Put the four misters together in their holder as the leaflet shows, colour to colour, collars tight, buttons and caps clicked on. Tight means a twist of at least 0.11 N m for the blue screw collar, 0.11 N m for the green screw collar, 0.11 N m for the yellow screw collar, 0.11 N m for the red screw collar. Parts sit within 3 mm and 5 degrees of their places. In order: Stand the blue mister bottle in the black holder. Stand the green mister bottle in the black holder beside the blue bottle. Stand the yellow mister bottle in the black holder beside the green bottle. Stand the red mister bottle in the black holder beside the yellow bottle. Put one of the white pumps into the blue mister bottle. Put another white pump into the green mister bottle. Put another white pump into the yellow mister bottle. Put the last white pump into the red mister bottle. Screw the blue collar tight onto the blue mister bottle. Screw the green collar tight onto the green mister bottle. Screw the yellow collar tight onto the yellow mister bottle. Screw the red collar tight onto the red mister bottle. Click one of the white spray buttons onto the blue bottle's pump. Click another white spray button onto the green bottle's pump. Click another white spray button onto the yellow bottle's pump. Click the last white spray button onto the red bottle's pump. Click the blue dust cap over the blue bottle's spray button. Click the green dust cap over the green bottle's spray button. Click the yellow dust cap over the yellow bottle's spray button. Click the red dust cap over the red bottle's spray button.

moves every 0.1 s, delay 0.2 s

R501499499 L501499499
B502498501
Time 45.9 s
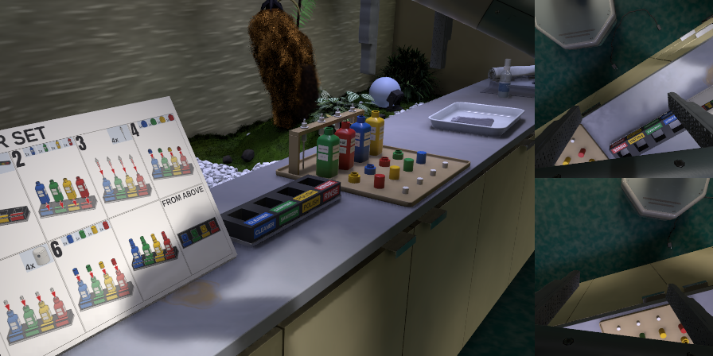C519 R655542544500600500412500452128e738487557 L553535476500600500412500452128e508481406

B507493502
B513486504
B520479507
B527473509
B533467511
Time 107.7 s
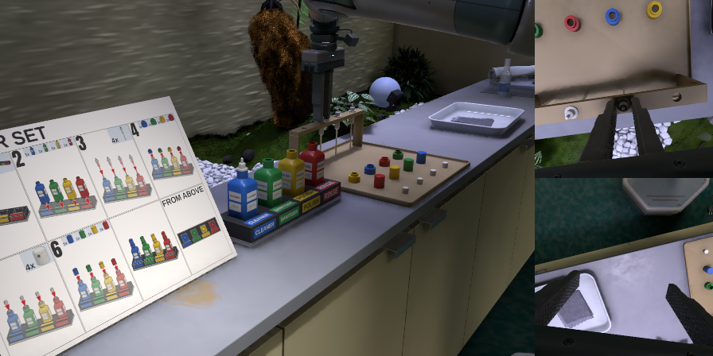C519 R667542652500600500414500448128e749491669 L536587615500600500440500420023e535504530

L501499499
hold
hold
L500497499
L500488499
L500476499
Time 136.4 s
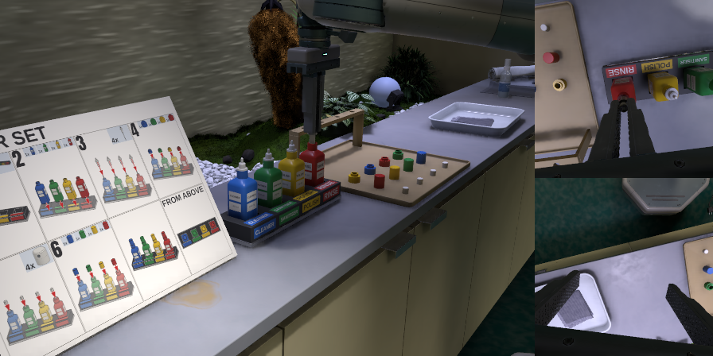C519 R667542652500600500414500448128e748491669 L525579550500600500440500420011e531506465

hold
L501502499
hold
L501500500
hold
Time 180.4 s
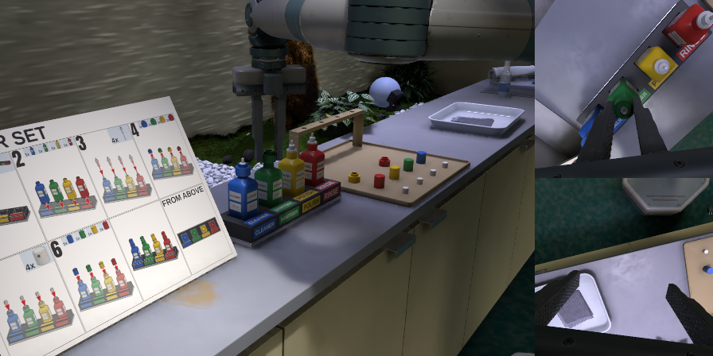C519 R667542651500600500414500448128e749490669 L502584519500600500600500502027e540515443

L501501499501575500500
L500501499501576500500
L500501500501576500500
L501501500501576501500
L501501500501575501500
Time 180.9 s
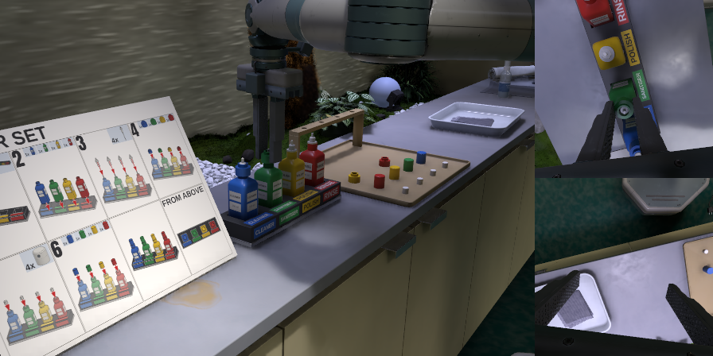C519 R667542651500600500414500448128e749490669 L502584519500600500554500416027e540515443

L501501500501575501500e501498500
L501501500500575500500
L501501500500576500500
L501501500500572500500
L501501500501553500500
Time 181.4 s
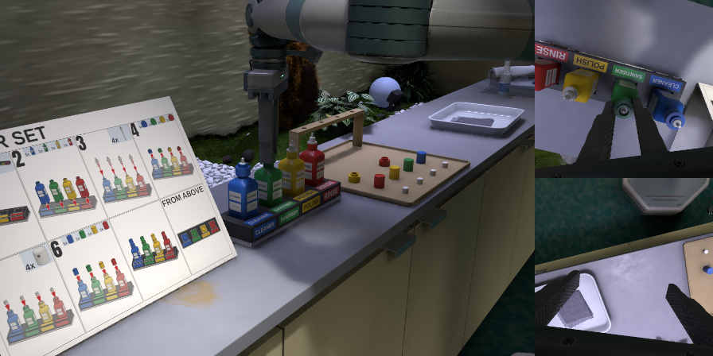C519 R667542651500600500414500448128e749490669 L502584519500600500457500410027e540514443

L501501500501531500500
hold
hold
hold
hold
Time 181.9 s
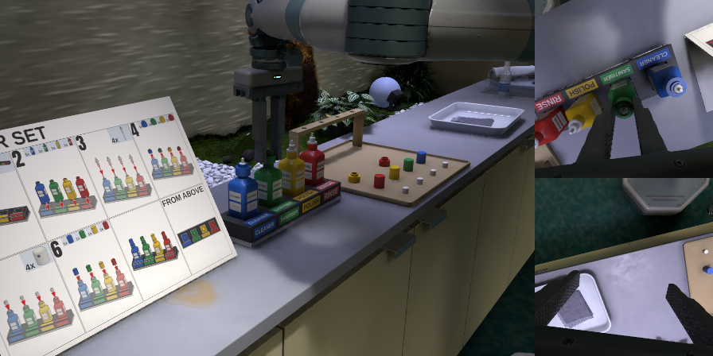C519 R667542651500600500414500448128e749490669 L502584519500600500421500438027e540515443

L501501500501500500510
hold
L501500499
hold
L502498499500497500500
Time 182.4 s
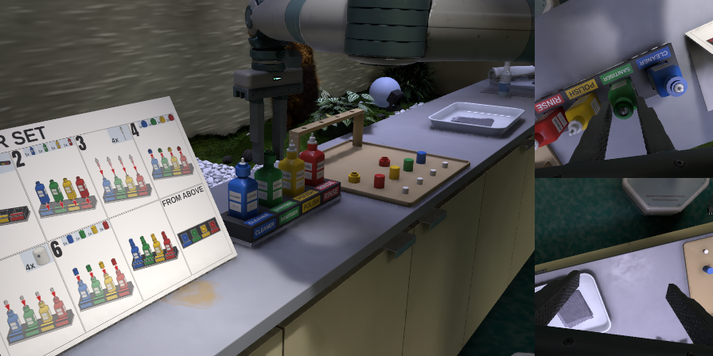C519 R667542652500600500414500448128e749490669 L502585519500600500421500439037e540515442

L501498500500477500500
L501499500500455500500
L501499500500437500500e499497503
L501499500500429500500
L501498500500426500500
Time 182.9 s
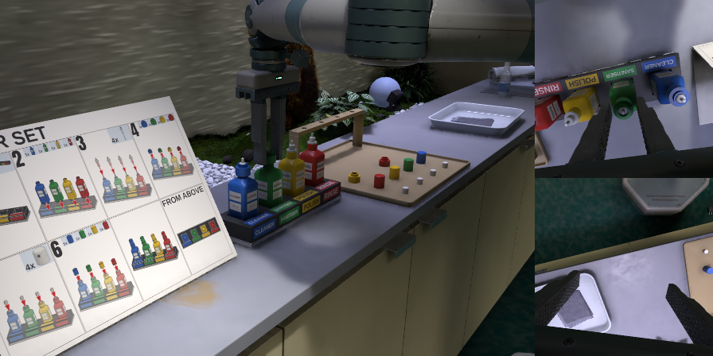C519 R667542651500600500414500448128e749490669 L502585519500600500441500420037e540515442

L501498500500424500500
L502499500500424499500
L501499500500424499500
L501499499500424499500e499498503
L501499499500424500500
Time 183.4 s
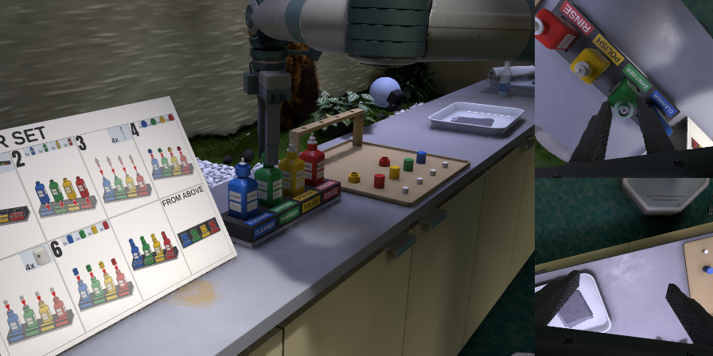C519 R667542651500600500414500448128e749490669 L502585519500600500546500411037e540515442

L501498500500424500500
L502498500500424500500
L502498500500424500500e499497503
L502499500500424500500
L501499500500424500500
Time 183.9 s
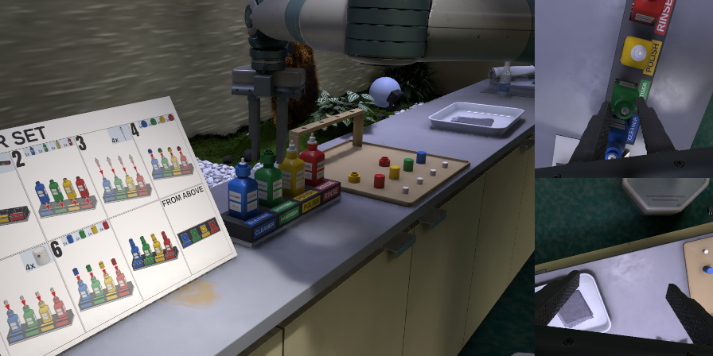C519 R667542651500600500414500448128e749490669 L502585519500600500599500484037e540515442

L501499500500424500500
L501499499500424500500
L501499499500424500500e500496502
L501498500500424500500
L501498500500424500500
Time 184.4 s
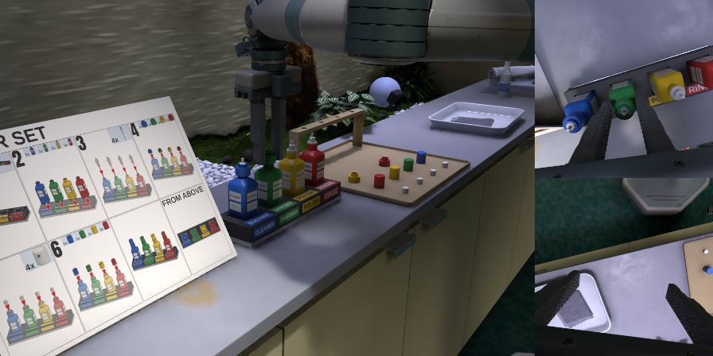C519 R667542651500600500414500448128e749490669 L502585519500600500564500577037e540515442

L501498500500424500500
L501499500500424500500
L501499500500424500500
L502499500500424500500
L502498500500424500500e499497503
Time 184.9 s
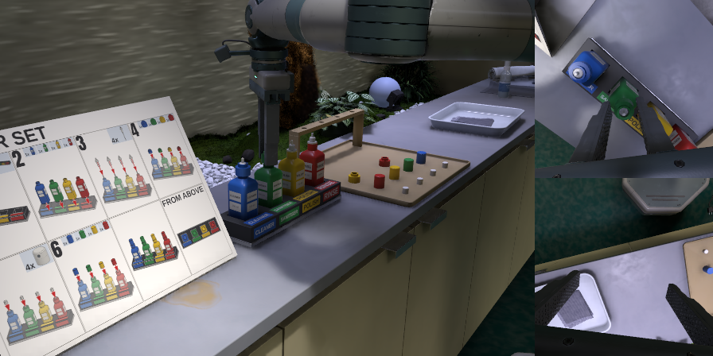C519 R667542651500600500414500448128e749490669 L502585519500600500467500594037e540514442

L502499499500424499500
L501499500500424499500
L501499500500428500500
L501499500500447500500
L501498500500469500500
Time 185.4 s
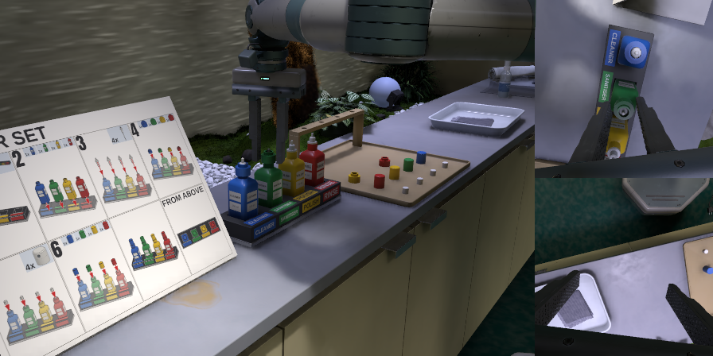C519 R667542651500600500414500448128e749490669 L502585519500600500401500510037e540514442

hold
L501499499500496500463
hold
hold
hold
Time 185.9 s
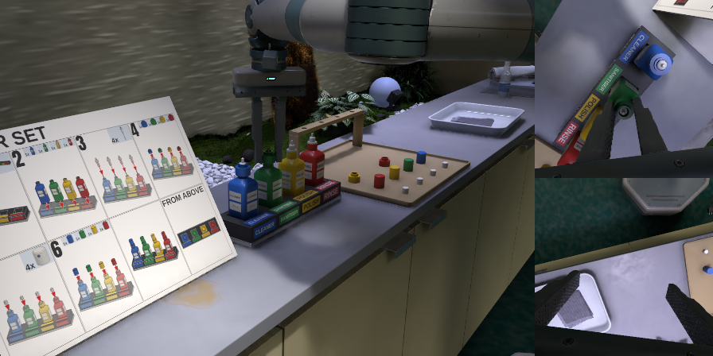C519 R667542651500600500414500448128e749490669 L502585519500600500401500484027e540515442

L501499500500504500500
L501499500500523500500
L501499500500545500500
L501499500500563500500e499497503
L501499500500571501500
L501499500500574501500
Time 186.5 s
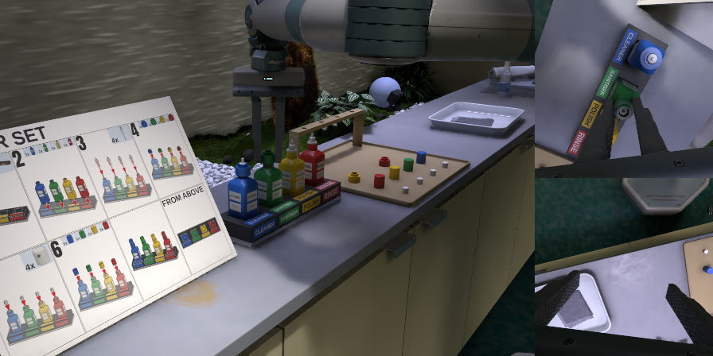C519 R667542651500600500414500448128e749490669 L502585519500600500401500511027e540515442

L501499500500576501500
L501499500500576501500
L501499500500576501500e500498501
L501499499501576501500
L501499500501576501500
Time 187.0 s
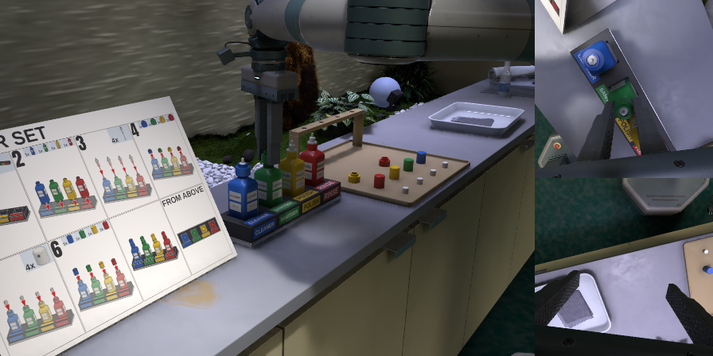C519 R667542651500600500414500448128e749490669 L502585519500600500457500590027e540515443

L501499500500576501500
L501499500500576501500
L501499500500576501500e499498503
L501499500500576500500
L501499500501576500500
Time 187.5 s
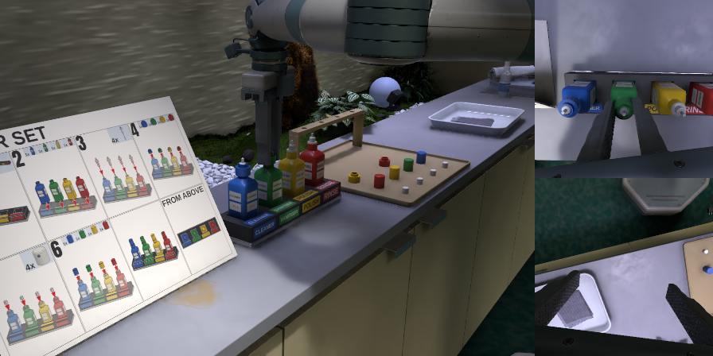C519 R667542651500600500414500448128e749490669 L502585519500600500555500583027e540515442

L501499500501576500500
L501499500501576501500
L501499500501576501500e500499501
L501499500500576501500
L501499500500576501500
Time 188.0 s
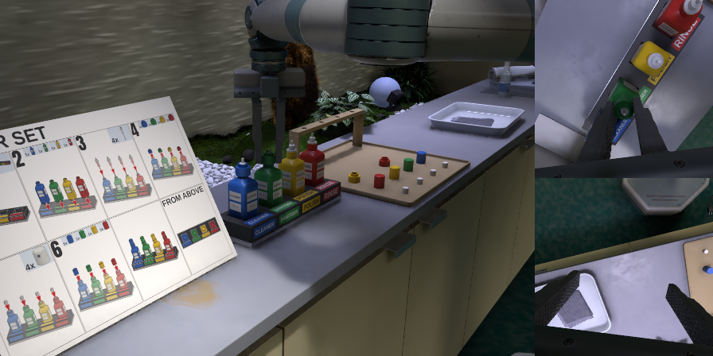C519 R667542651500600500414500448128e749490669 L502585519500600500600500495027e540515442

L501500500500577500500
L501499500500577500500
L501499500500576500500e500498501
L501499500501576500500
L501499500501576500500
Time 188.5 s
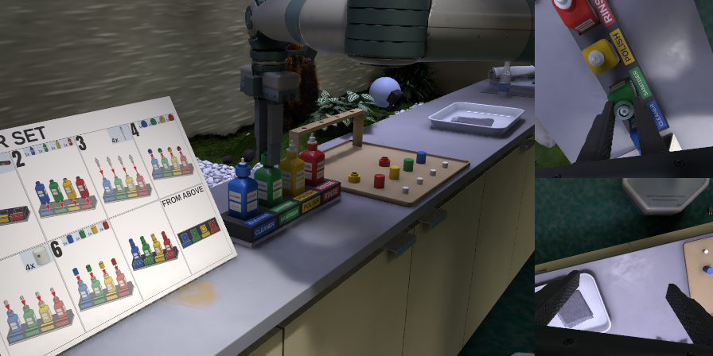C519 R667542651500600500414500448128e749490669 L502585519500600500537500407027e540515443

L501499500500576500500
L501499500500576500500
L502500500500572500500e499497503
L502499500500553500500
L502499500500531500500
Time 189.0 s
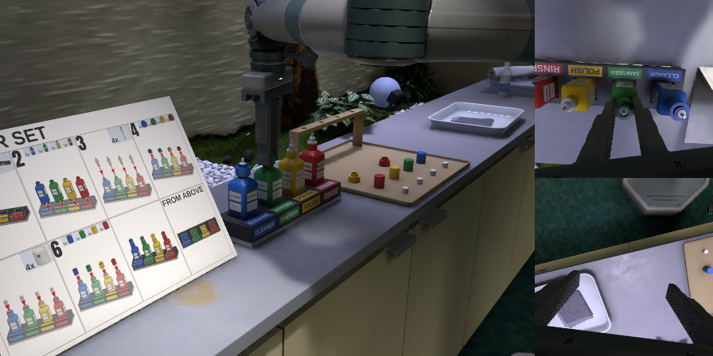C519 R667542651500600500414500448128e749490669 L501585519500600500440500420027e540515443

hold
hold
hold
hold
L501499499501500500510
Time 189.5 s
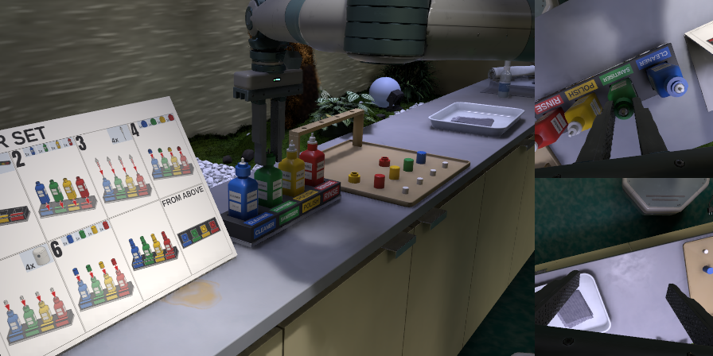C519 R667542651500600500414500448128e749490669 L502586519500600500421500439027e540514443

hold
hold
hold
hold
hold
L502499500500496500500
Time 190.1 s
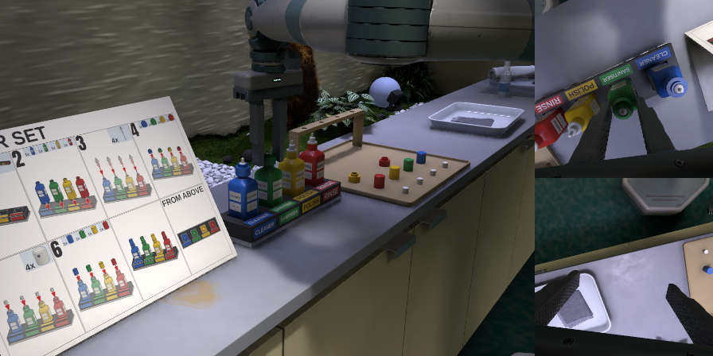C519 R667542651500600500414500448128e749490669 L502586519500600500421500439037e540515442

L502499500500477500500
L501499500500455500500
L501499500500437500500
L501498500500428500500
L501498500500425500500e499498503
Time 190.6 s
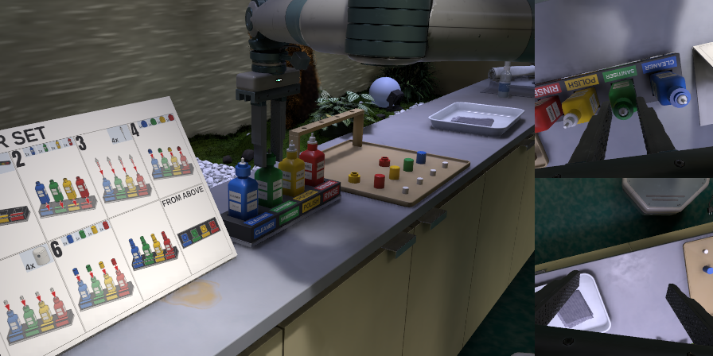C519 R667542651500600500414500448128e749490669 L502586519500600500440500420037e540515442

L501498500500424499500
L501498500500423500500
L501499500500423499500
L501499500500423500500e499497503
L501499499500424500500
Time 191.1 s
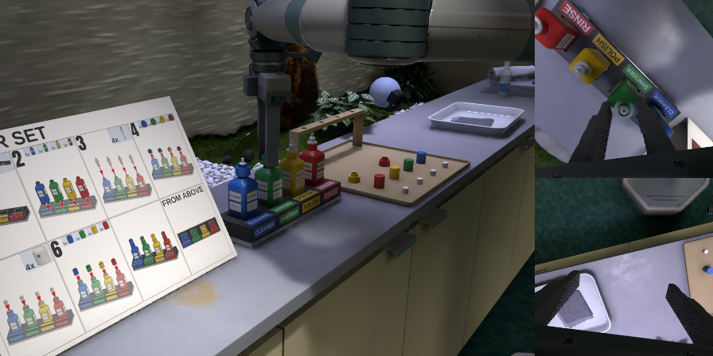C519 R667542651500600500414500448128e749490669 L502586519500600500537500407037e540515442

L502499500500424500500
L502498500500424500500
L502499500500423500500
L501498500500423500500
L501499499500423500500e500496502
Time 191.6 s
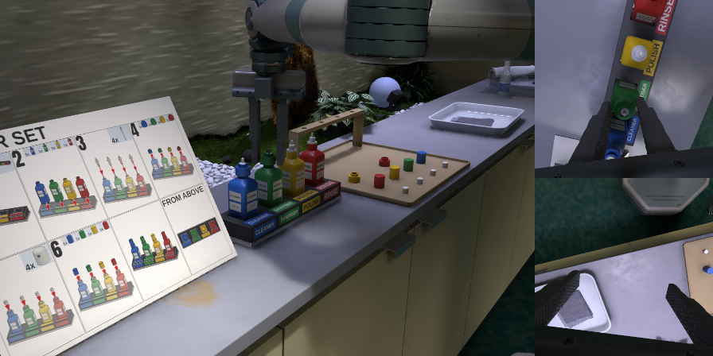C519 R667542651500600500414500448128e749490669 L502586519500600500599500485037e540515442

L501499499500423500500
L501498500500424500500
L501498500500424500500
L501499500500424500500
L501499500500423500500
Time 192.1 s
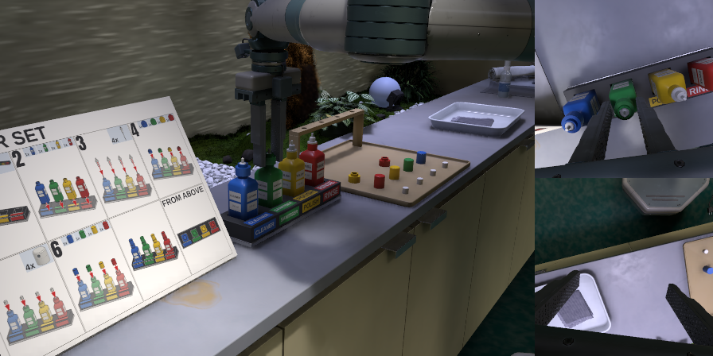C519 R667542651500600500414500448128e749490669 L502586519500600500554500584037e540514443

L501499500500423500500
L502499499500423500500e499498503
L501498500500423500500
L501498500500427500500
L501499500500447500500
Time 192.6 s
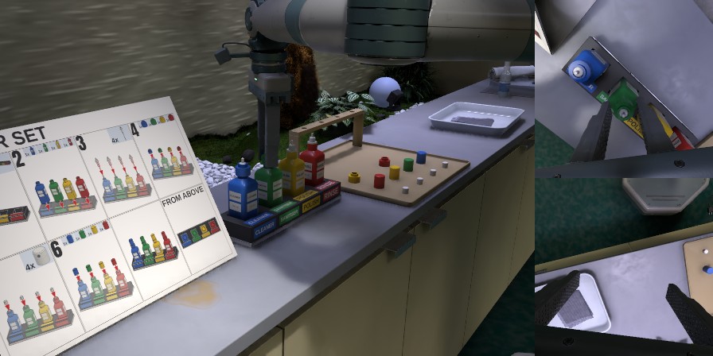C519 R667542651500600500414500448128e749490669 L502586519500600500464500593037e540515442

L501499500500469500500
hold
L502498499500496500463
hold
hold
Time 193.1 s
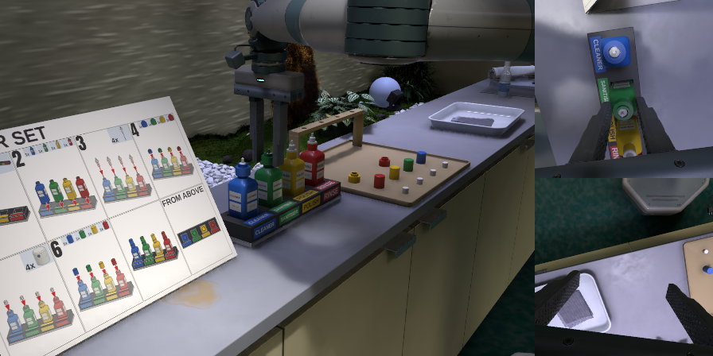C519 R667542651500600500414500448128e749490669 L502586519500600500419500559032e540515442

L501499500
L501499500500504500500
L501499500500523500500
L501499500500545500500
L501499500500563500500e499497503
L501499500500572501500
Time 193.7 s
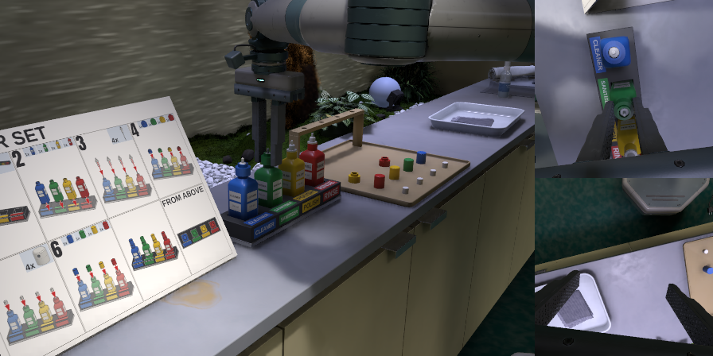C519 R667542651500600500414500448128e749490669 L502586519500600500423500563027e540515442

L502499500500575501500
L501499500500576501500
L501499499500577501500
L501499499500577500500e499498503
L501499499500577501500
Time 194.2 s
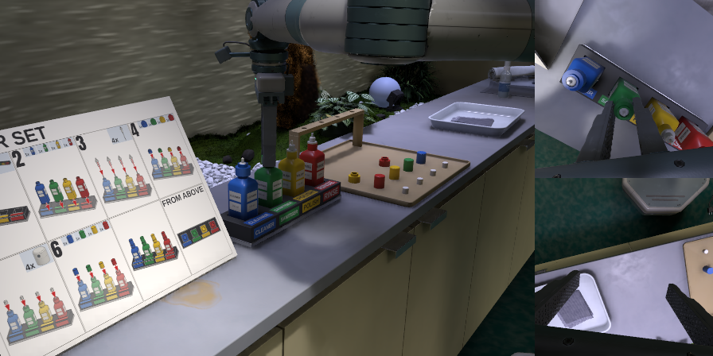C519 R667542651500600500414500448128e749490669 L502586519500600500504500600027e540515442

L501499500500577501500
L501499500500576501500
L501499500500576500500
L501499500500576500500e499497503
L501499500500577500500
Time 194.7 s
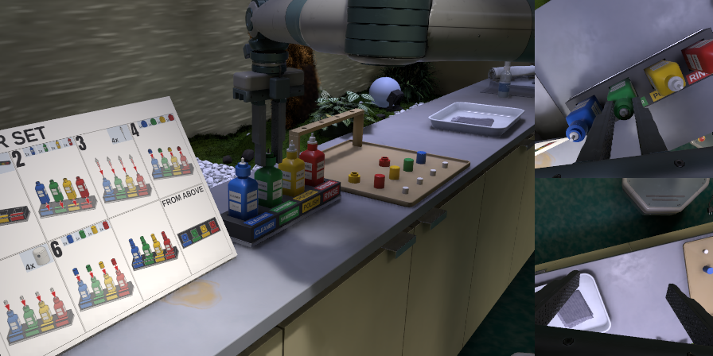C519 R667542651500600500414500448128e749490669 L502586519500600500588500547027e540515442

L501499500501577501500
L501499500501577501500
L501499500501577501500
L501499500501577500500e499499503
L501499500500577500500
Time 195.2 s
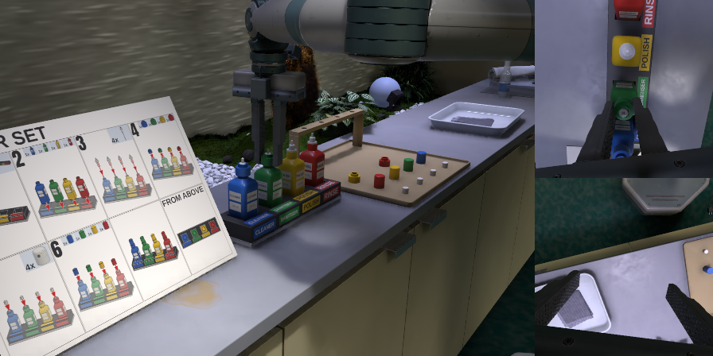C519 R667542651500600500414500448128e749490669 L502586519500600500579500439027e540515442

L501499500500576501500
L501499500500576501500
L501499500501576500500e500498501
L501499500501577500500
L501499501501573500500
